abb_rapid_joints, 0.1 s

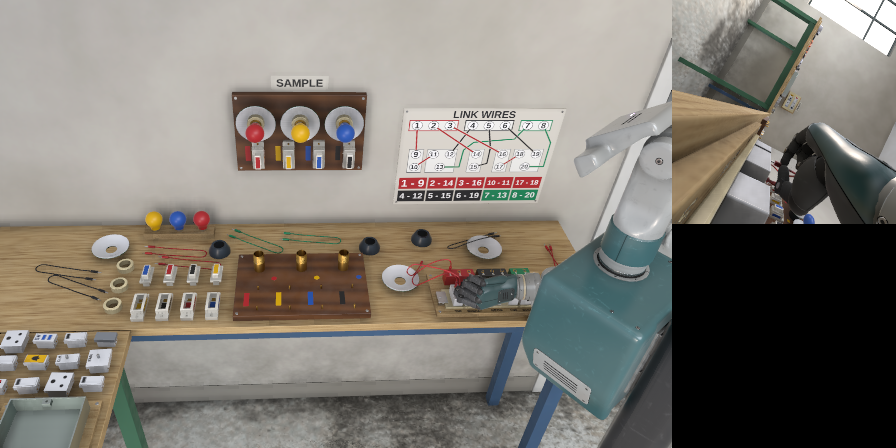R joints -31 34 -1 124 -73 29 16, 405 -128 923, 97 16 -18, -16 99 4, 0, tips 17 39 107, 19 53 109, 7 45 62, -10 44 55, -22 42 50. Torso joints 753. Base. Camera -174 769 1916, 59 -51 -63, -63 -77 3
MoveAbsJ [-31.2,33.6,-0.9,123.8,-72.7,28.5,15.9], vmax, fine, tool0;
g_MoveTo 0.0;
Set_thumb [17.2,38.5,107.1];
Set_index [19.1,52.5,109.2];
Set_middle [6.8,45.5,62.1];
Set_ring [-9.9,43.8,55.4];
Set_little [-22.0,41.9,50.3];
Set_torso [752.6];
Set_base [0.0,0.0,0.0];

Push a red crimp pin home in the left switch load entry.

MoveAbsJ [-31.2,33.7,-0.9,123.9,-72.8,28.5,16.0], vmax, fine, tool0;
Set_thumb [19.4,53.7,97.9];
Set_index [22.0,37.4,98.8];
Set_middle [6.9,45.5,62.2];
Set_ring [-10.6,43.5,55.4];
Set_little [-21.5,41.8,50.3];
